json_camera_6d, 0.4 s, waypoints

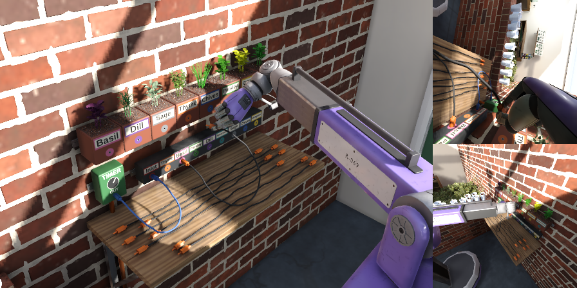R -1 -56 1275, -76 42 49, -23 53 -81, 0, tips 17 37 122, 16 61 122, 7 33 70, -8 29 64, -17 31 56. Base. Camera 878, 0 -85 -53
{"arm": {"position": [-0.001, -0.056, 1.275], "rotation": [0.602, 0.735, 0.312, -0.230, 0.534, -0.813], "gripper": 0.000, "thumb": [0.017, 0.037, 0.122], "index": [0.016, 0.061, 0.122], "middle": [0.007, 0.033, 0.070], "ring": [-0.008, 0.029, 0.064], "little": [-0.017, 0.031, 0.056]}, "base": [0.000, 0.000, 0.000]}

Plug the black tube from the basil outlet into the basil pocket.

{"arm": {"position": [-0.040, 0.001, 1.178], "rotation": [0.587, 0.793, 0.165, -0.439, 0.482, -0.758], "gripper": 0.000, "thumb": [0.017, 0.055, 0.115], "index": [0.018, 0.046, 0.118], "middle": [0.007, 0.033, 0.071], "ring": [-0.008, 0.029, 0.062], "little": [-0.017, 0.031, 0.057]}, "base": [0.000, 0.000, 0.000]}
